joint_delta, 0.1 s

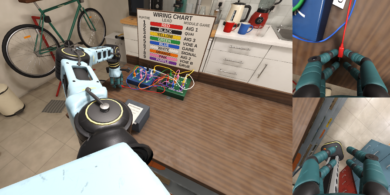R joints 117 72 -101 119 -76 99 -29, 396 -285 195, 0 0 -100, -23 -97 0, 25, tips 19 -20 131, 19 20 131, -19 20 131, -19 -20 131. L joints 80 106 -103 57 -74 72 -170, 188 750 15, 1 0 -100, -48 -88 0, 10, tips 19 12 132, 19 -14 131, -19 -12 131, -19 12 131. Torso joints 679. Base. Head 66 44. Camera 85 76 534, 29 66 -69, 92 -40 0

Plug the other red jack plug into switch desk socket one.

R500499500500500500500499t500500500i500501500m500500500r500500500 L491537507562488490545501t500500500i500499500m500505500r500495500 B500500500 E499500
